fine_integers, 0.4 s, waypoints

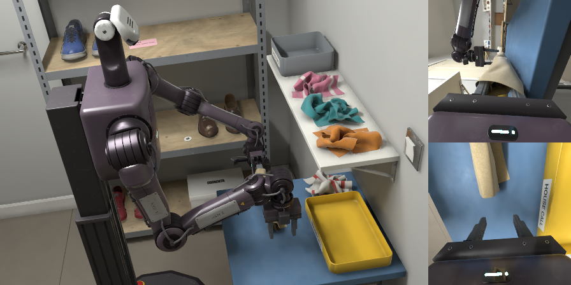R 483 -208 60, 1 0 -100, 100 -3 1, 60. L 475 68 44, -2 -100 0, 5 0 -100, 41. Base. Camera 240 -1318 1207, 4 82 -57, 99 -12 -9
48305,-20815,6000,22457,21896,43,6001,47523,6845,4396,688,22042,-22056,4077,0,0,0

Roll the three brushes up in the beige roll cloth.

48312,-20806,6043,22454,21891,47,6001,47307,6807,4433,-2582,23435,-23336,3523,2,-7,3
